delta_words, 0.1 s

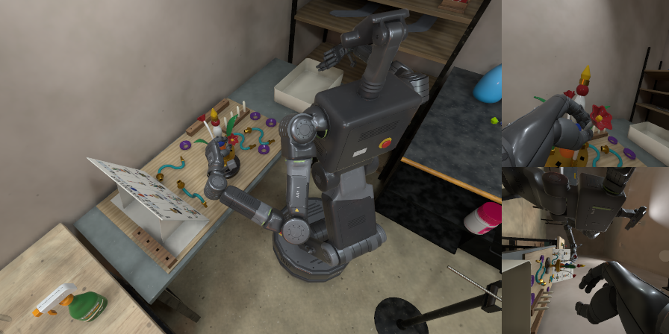R 305 795 1191, -90 40 -15, -4 -42 -91, 23, tips 15 28 125, 24 65 125, 6 65 125, -10 41 65, -21 39 59. L -125 795 708, 45 42 79, 64 47 -61, 2, tips 15 -39 124, 23 -54 125, 7 -57 126, -11 -43 56, -21 -39 53. Base. Camera 1876, -4 80 59, 100 4 0

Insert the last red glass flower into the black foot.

R right 0 tipaway 0 open 1t500500500i500500500m500501500r500500500l500500500 L left 1 down 5 tipaway 0 close 2t501481492i499508497m498509496r500500499l501500500 B500500500
